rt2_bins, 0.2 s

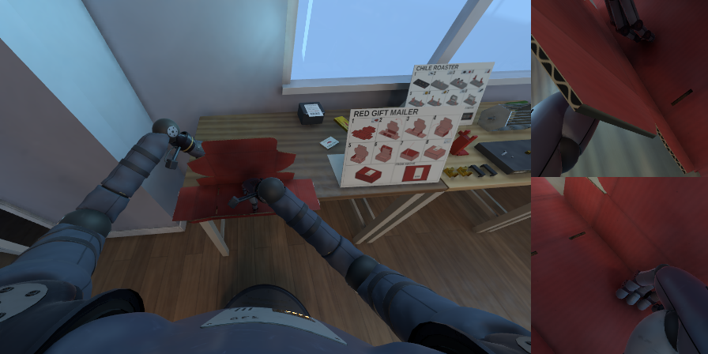R 466 94 818, -2 8 -100, 87 50 2, 75, tips 15 2 124, 21 91 126, 4 92 125, -12 93 121, -27 91 109. L 571 273 866, 17 20 -97, -22 96 16, 27, tips 55 -105 73, 26 -141 100, 4 -154 102, -17 -145 97, -40 -123 85. Base. Head 5 52. Camera 122 4 1404, 62 6 -79, 9 -100 0

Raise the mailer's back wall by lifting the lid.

0 128 128 128 128 128 128 48 128 128 128 128 128 128 128 128 128 128 128 128 128 128 128 151 136 118 105 126 129 175 130 130 128 128 128 128 128 128 128 128 128 128 128 128 128 128 128 128 128 128
